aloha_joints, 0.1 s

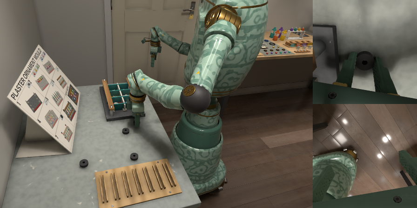R joints 7 5 22 103 134 135 109, 355 -384 -9, 0 0 -100, 0 -100 0, 110. L joints 24 61 -50 115 82 -95 89, 335 318 18, -1 -1 -100, -26 97 0, 28. Torso joints 374. Base. Camera 201 1098 679, 6 -82 -58, -99 -13 8
[0.424, 1.067, -0.876, 2.009, 1.426, -1.650, 1.560, 0.26, 0.125, 0.091, 0.381, 1.794, 2.335, 2.360, 1.896, 1.00, 0.374, 0.000, 0.000, 0.000]

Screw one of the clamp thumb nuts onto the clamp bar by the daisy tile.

[0.432, 1.074, -0.875, 2.021, 1.440, -1.661, 1.570, 0.00, 0.124, 0.091, 0.381, 1.794, 2.335, 2.360, 1.896, 1.00, 0.374, 0.000, 0.000, 0.000]
